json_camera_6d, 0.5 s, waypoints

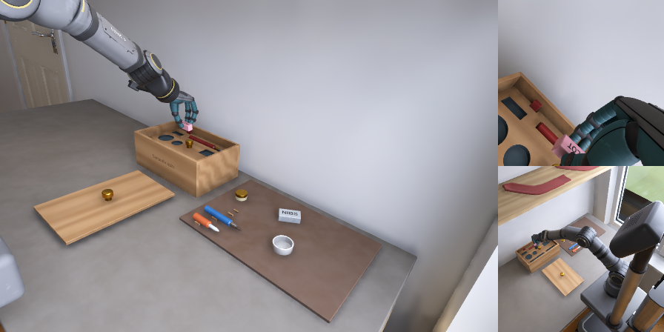R -184 -125 891, -1 80 60, 62 -46 63, 12, tips 13 26 105, 18 49 106, 4 51 105. Base. Camera 472, 9 -88 -46
{"arm": {"position": [-0.184, -0.125, 0.891], "rotation": [-0.781, -0.377, 0.497, 0.624, -0.463, 0.629], "gripper": 0.012, "thumb": [0.013, 0.026, 0.105], "index": [0.018, 0.049, 0.106], "middle": [0.004, 0.051, 0.105]}, "base": [0.000, 0.000, 0.000]}

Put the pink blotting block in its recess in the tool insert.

{"arm": {"position": [-0.226, -0.161, 0.970], "rotation": [-0.776, -0.389, 0.497, 0.631, -0.489, 0.602], "gripper": 0.000, "thumb": [0.014, 0.038, 0.102], "index": [0.018, 0.041, 0.102], "middle": [0.004, 0.047, 0.104]}, "base": [0.000, 0.000, 0.000]}
